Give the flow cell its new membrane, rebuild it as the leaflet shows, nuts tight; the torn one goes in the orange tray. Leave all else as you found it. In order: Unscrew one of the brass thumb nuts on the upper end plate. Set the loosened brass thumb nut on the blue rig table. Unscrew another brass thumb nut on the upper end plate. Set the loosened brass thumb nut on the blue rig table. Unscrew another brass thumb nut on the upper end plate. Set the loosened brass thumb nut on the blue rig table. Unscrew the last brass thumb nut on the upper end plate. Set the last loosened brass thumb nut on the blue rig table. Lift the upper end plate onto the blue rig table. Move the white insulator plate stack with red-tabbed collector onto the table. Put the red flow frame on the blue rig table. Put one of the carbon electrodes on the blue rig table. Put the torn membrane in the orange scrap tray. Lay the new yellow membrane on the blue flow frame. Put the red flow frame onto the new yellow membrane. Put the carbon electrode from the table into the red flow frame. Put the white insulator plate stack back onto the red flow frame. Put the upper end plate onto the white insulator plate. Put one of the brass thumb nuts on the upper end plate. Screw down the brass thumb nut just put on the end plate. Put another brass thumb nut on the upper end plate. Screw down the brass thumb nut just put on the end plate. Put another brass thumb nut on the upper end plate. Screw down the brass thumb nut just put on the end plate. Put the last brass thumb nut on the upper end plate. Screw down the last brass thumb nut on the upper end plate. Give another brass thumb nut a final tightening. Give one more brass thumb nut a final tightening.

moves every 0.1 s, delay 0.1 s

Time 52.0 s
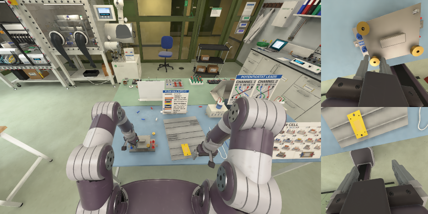C544 R565674313500600500600500502094e559551291 L451697343500600500585500447033e451575316

L500499499500558500500
L500500499500558501500
L500500499500558501500
L500499499500558500500
L499499499500558500500
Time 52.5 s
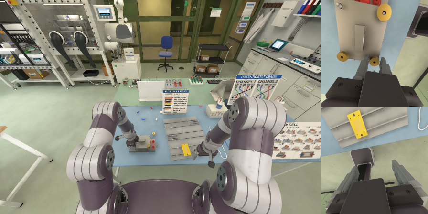C544 R565674313500600500600500502094e559551291 L451697343500600500488500401033e451575316

L499499499500558500500
L500499499500559500500
L500499499501553500500
L500499499501533500500
L500499499500511500500
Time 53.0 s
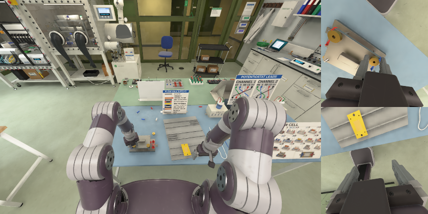C544 R565674313500600500600500502094e559551291 L451697343500600500408500460033e451575316

hold
hold
L500500500500475500488
L500500500501450500500
L499499499501442500500
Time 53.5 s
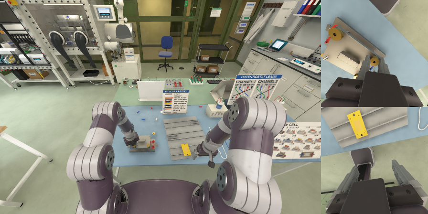C544 R565674313500600500600500502094e559551291 L451697343500600500419500441025e451575316

L500499499500441500500
L500499499500442499495
L500499499500442499500
L500499499500441500500
L500499500500441500500
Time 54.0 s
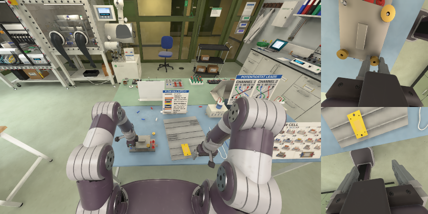C544 R565674313500600500600500502094e559551291 L451697343500600500519500402025e451575316

L500499500500442499500
L500499500501441499500
L500499500500442500500
L500499500500442500500
L500499500501441499500
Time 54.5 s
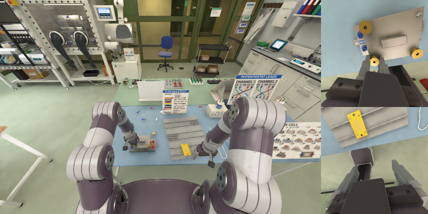C544 R565674313500600500600500502094e558551291 L451697343499600499596500473025e451575316

L499499500501441499500
L499499500501442500500
L499499500500442500500
L499499500500442499500
L499499500501442500500
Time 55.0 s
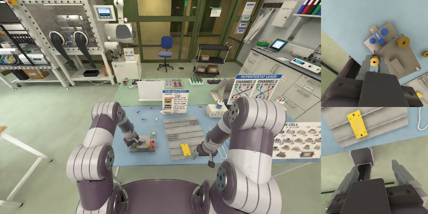C544 R565674313500600500600500502094e558551291 L451697343500600499566501575025e451575316

L499499500501441500500
L499499500501442500500
L499499500501442500500
L499499500501442500500
L499499500501442500500
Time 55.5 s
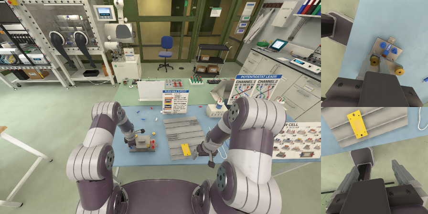C544 R565674313500600500600500502094e558551291 L451696343500600500461500592025e451575316

L499499500501450500510
L499499500501491500508
L499499499500535500500
L500500498500555500500
L500499499500558500500
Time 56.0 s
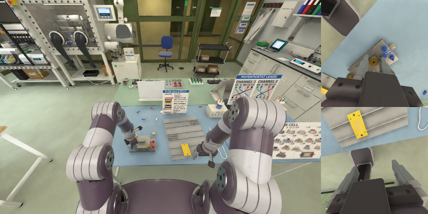C544 R565674313500600500600500502094e559551291 L451696343500600500447500585033e451575315

L500499499500559500500
L500499499500558500500
L500500499500558500500
L500499499500558500500
L499499498500558500500
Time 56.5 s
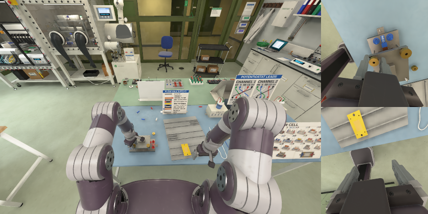C544 R565674313500600500600500502094e559551291 L451697343500600500554500584033e451575315

L499499498500558501500
L500500499500559501500
L500500499500558500500
L500499499500558500500
L500499499500559500500
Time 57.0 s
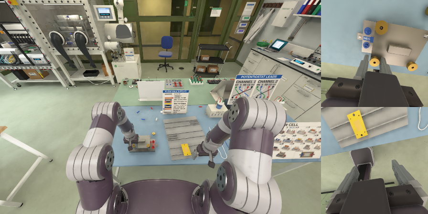C544 R565674313500600500600500502094e558551291 L451697343500600500599500489033e451575315

L500499499500558500500
L500499499500557501500
L500499499500558501500
L500499499500559500500
L499499499500558500500
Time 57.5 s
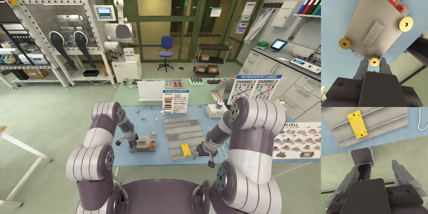C544 R565674313500600500600500502094e558551291 L451696343500600500533500406033e451575315

L499500499500558500500
L500500499501559500500
L500499500501558500500
L500499499500557501500
L500499499500554501500
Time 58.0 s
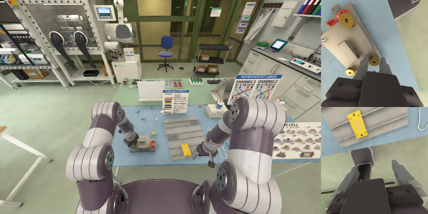C544 R565674313500600500600500502094e559551291 L451696343500600500429500429033e451575315

L500499499500534500500
hold
L499499499500501500500
hold
hold
L500499499501475500488
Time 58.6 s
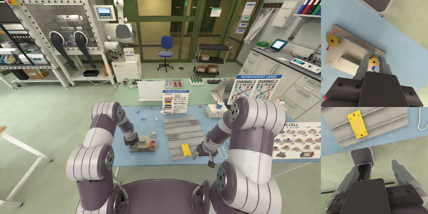C544 R565674313500600500600500502094e559551291 L451696343500600500407500464033e451575315

L500499499501450500500
L500500499500442499500
L500500499500442499500
L500500499500442500500
L500500499500442500496
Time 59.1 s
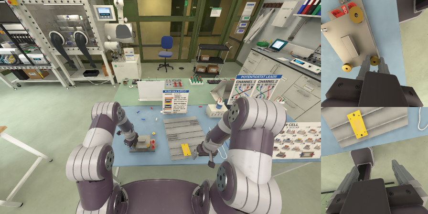C544 R565674313500600500600500502094e559551291 L451696343500600500464500407024e451575315

L500500499500442499500
L500500500500441499500
L500500500500442500500
L500500500500442500500
L500500500501442499500
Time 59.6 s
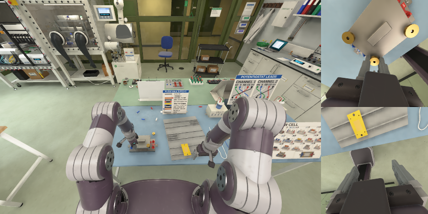C544 R565674313500600500600500502094e558551291 L451696343499600499568500427024e451575316

L500500500501441499500
L500500501500442500500
L500500501500442499500
L499500501501442499500
L499499501501442500500
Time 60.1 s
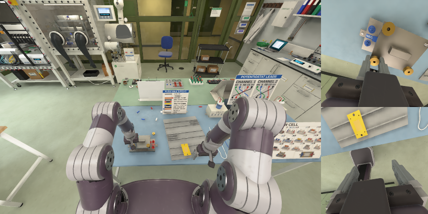C544 R565674313500600500600500502094e558551291 L451696343500600499596500529024e451575316

L499499501501442500500
L499499500501442500500
L499499500501442500500
L498500500501442500500
L498500500501442500500
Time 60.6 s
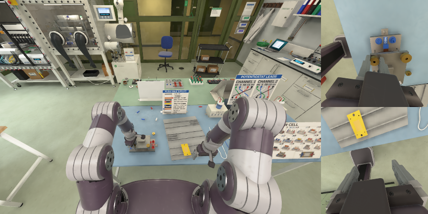C544 R565674313500600500600500502094e558551291 L451696343500600499515501599024e451575315

L498499500501441500500
L498499499501442500500
L498499499501449500510
L499499499500491500508
L499500499500536501500
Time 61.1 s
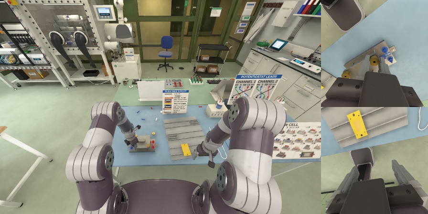C544 R565674313500600500600500502094e558551291 L451696343500600500421500561034e451574315

L500500499500555501500
L500499499500558500500
L500499499500559500500
L500499499500559500500
L500499499500557500500
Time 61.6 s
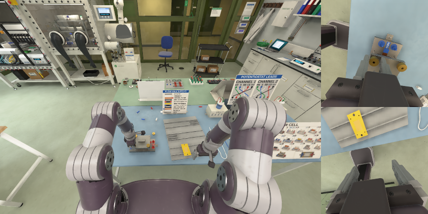C544 R565674313500600500600500502094e558551291 L451696343500600500501500600032e451575315

L500499499500557500500
L500500499500559500500
L500500499500559500500
L499499499500558501500
L499499499500558501500
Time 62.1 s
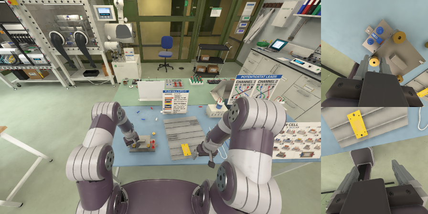C544 R565674313500600500600500502094e559551291 L451696343500600500590500543032e451575315

L500499499500558500500
L500499499500559500500
L500499499500557500500
L500499499500558501500
L499499499500558501500
